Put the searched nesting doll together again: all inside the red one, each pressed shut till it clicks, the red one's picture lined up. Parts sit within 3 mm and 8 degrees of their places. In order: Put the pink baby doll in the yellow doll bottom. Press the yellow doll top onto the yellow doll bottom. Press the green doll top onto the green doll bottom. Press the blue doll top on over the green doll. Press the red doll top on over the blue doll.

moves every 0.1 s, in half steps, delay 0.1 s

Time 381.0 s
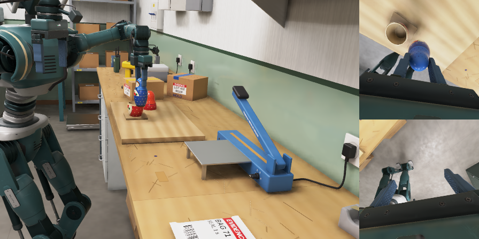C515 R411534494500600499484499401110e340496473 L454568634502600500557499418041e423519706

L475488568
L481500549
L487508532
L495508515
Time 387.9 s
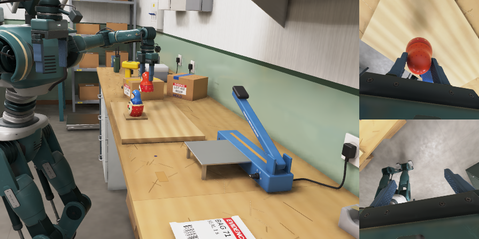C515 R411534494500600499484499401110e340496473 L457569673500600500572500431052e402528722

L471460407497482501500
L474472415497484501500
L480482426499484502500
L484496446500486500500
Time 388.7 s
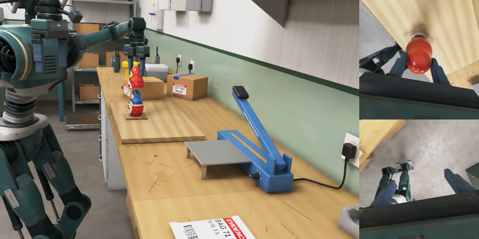C515 R411534494500600499484499401110e340496473 L449563648501600500584499446052e413521714

hold
L500526500500498500500
L502552501e498512504
L502568501e498514504
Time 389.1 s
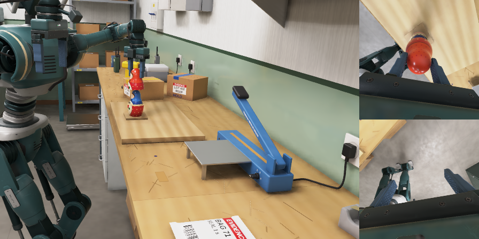C515 R411534494500600499484499401110e340496473 L449568648500600500584499446052e413522714

L500568500
L500558500
L500542500
L500526500
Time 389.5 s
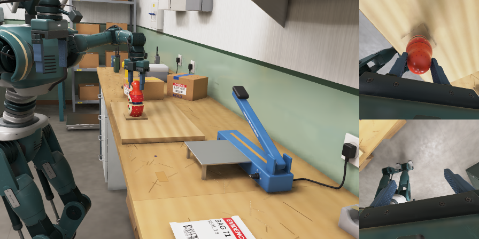C515 R411534494500600499484499401110e340496473 L449580648500600499584499446052e413526715

L500514500
L500510500
L500508500
hold
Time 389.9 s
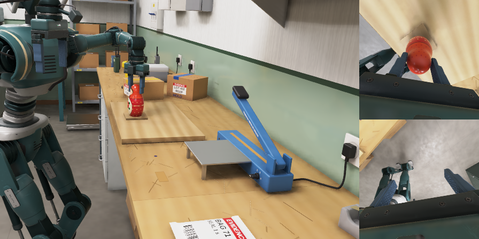C515 R410534494500600499484499401110e340496473 L449583648500600499584499446052e413526715

hold
L500506500
L500508500
L500510500
L502512501
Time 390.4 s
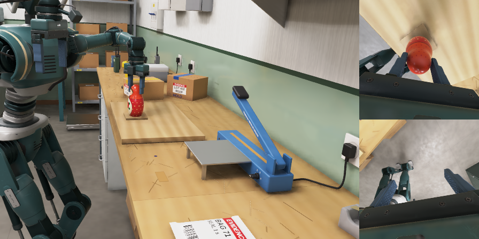C515 R410534494500600499484499401110e340496473 L449583648501600500584499446052e413527715

hold
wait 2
L500506500
L500502500500500500519
hold
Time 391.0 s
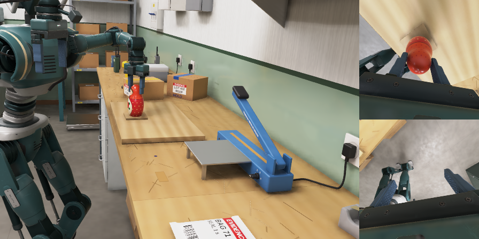C515 R410534494500600499484499401110e340496473 L449583648500600500584500446052e413527715

hold
hold
L500498500
hold
L500496500
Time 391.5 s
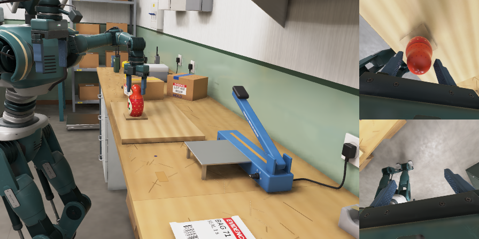C515 R411534494500600499484499401110e340496473 L449583648500600499584499446071e413527715

L500480500
L500460500
L500438500
L496426498
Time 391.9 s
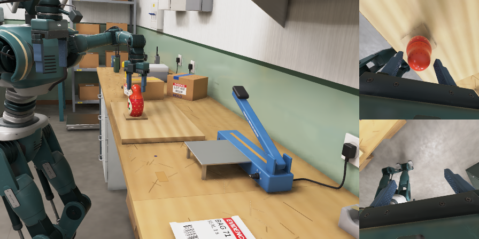C515 R411534494500600499484499401110e340496473 L449577648500600499584499446071e413525715

L486424491e497468496
L476432486
L465448481
L459466479
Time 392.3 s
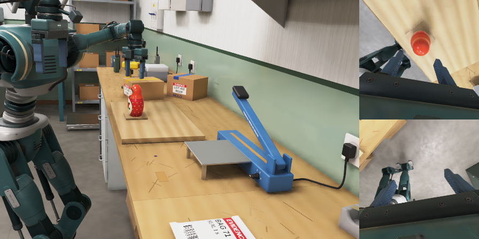C515 R411534494500600499484499401110e340496473 L445562646501600500584499446071e413519714

L463480480
L471490486
L484496492
L495498497
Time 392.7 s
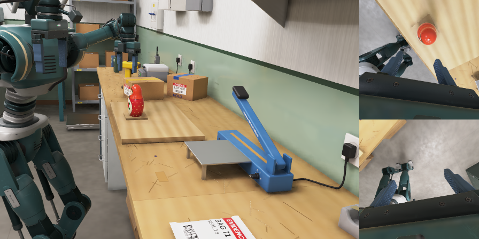C515 R411534494500600499484499401110e340496473 L438558643501600500584499446071e413517713

hold
hold
hold
hold
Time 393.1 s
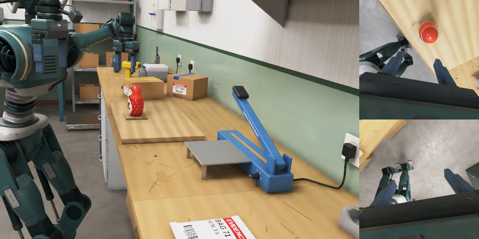C515 R411534494500600499484499401110e340496473 L438558642500600500584500446071e413517713

hold
hold
hold
hold
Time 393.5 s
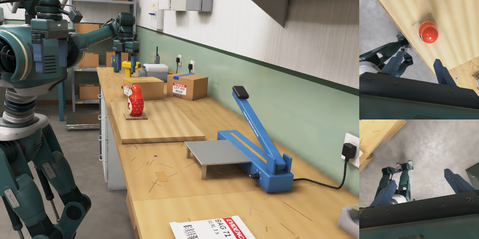C515 R411534494500600499484499401110e340496473 L438558643500600500584500446071e413517713

done
